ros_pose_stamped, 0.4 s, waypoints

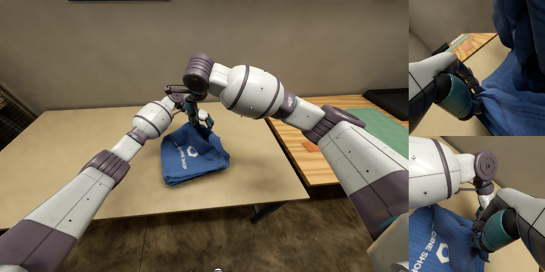R 648 3 256, -20 -3 -98, 97 12 -21, 0, tips 21 44 154, 30 63 155, 4 64 155. L 759 -58 83, -6 -25 -97, 23 94 -26, 16, tips 22 -43 153, 30 -80 154, 6 -79 154. Base. Head -5 48. Camera 177 -7 672, 67 -6 -74, -9 -100 0
right_pose: {position: {x: 0.6482, y: 0.0029, z: 0.2555}, orientation: {x: -0.659, y: -0.745, z: 0.077, w: 0.068}}
right_gripper: {position: 0.0000}
right_thumb: {thumb_x: 0.0212, thumb_y: 0.0440, thumb_z: 0.1545}
right_index: {index_x: 0.0301, index_y: 0.0634, index_z: 0.1552}
right_middle: {middle_x: 0.0037, middle_y: 0.0636, middle_z: 0.1550}
left_pose: {position: {x: 0.7595, y: -0.0583, z: 0.0830}, orientation: {x: -0.119, y: -0.984, z: 0.131, w: 0.016}}
left_gripper: {position: 0.0159}
left_thumb: {thumb_x: 0.0217, thumb_y: -0.0427, thumb_z: 0.1525}
left_index: {index_x: 0.0296, index_y: -0.0796, index_z: 0.1541}
left_middle: {middle_x: 0.0057, middle_y: -0.0786, middle_z: 0.1539}
base: {forward: 0.0000, left: 0.0000, turn_left: 0.000}
head: {pan: -0.087, tilt: 0.837}

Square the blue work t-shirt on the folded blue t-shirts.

right_pose: {position: {x: 0.6483, y: 0.0029, z: 0.2554}, orientation: {x: -0.660, y: -0.745, z: 0.077, w: 0.068}}
right_thumb: {thumb_x: 0.0256, thumb_y: 0.0822, thumb_z: 0.1379}
right_index: {index_x: 0.0277, index_y: 0.0382, index_z: 0.1437}
right_middle: {middle_x: 0.0063, middle_y: 0.0517, middle_z: 0.1485}
left_pose: {position: {x: 0.7625, y: -0.0565, z: 0.1037}, orientation: {x: -0.119, y: -0.984, z: 0.131, w: 0.016}}
left_gripper: {position: 0.0175}
left_thumb: {thumb_x: 0.0217, thumb_y: -0.0407, thumb_z: 0.1532}
left_index: {index_x: 0.0296, index_y: -0.0797, index_z: 0.1548}
left_middle: {middle_x: 0.0057, middle_y: -0.0785, middle_z: 0.1540}
base: {forward: 0.0001, left: 0.0000, turn_left: 0.000}
